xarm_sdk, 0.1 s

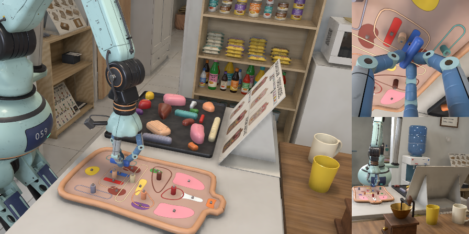R 394 -123 61, -1 1 -100, 6 100 0, 13, tips 0 -17 146, 10 8 144, -10 8 144. Base. Camera 685 -869 582, -18 88 -43, 97 24 8
arm.set_servo_cartesian([393.9, -123.3, 61.3, 179.7, -0.4, 176.6])
arm.set_gripper_position(77)
arm.move_thumb(0.0, -17.4, 146.2)
arm.move_index(10.3, 7.7, 144.3)
arm.move_middle(-10.4, 7.8, 143.9)
base.move(0.0, 0.0, 0.0)

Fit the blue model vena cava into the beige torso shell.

arm.set_servo_cartesian([393.9, -123.3, 57.3, 179.8, -0.4, 176.8])
arm.set_gripper_position(0)
arm.move_thumb(0.0, -10.9, 143.1)
arm.move_index(6.8, 3.3, 142.1)
arm.move_middle(-7.3, 3.6, 142.0)
